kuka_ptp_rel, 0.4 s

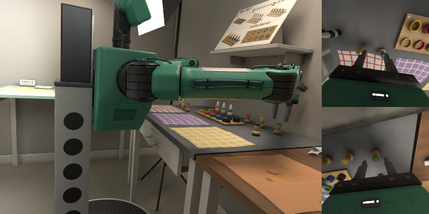R joints 94 30 -83 63 89 -99 38, 746 -253 881, -1 0 -100, -10 -100 0, 52. L joints 103 51 -91 95 98 -97 39, 612 308 907, 0 0 -100, -10 -100 0, 54. Torso joints 449. Base. Camera -150 -858 1040, 42 89 -17, 91 -42 8

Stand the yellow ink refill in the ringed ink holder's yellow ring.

R: PTP_REL {A1 -0.25, A2 0.04, A3 -0.06, A4 0.02, A5 -0.08, A6 0.26, A7 -0.04}
L: PTP_REL {A1 -1.80, A2 5.43, A3 -0.81, A4 0.24, A5 -2.05, A6 1.47, A7 -5.42}
SET_torso({t1 3.0})
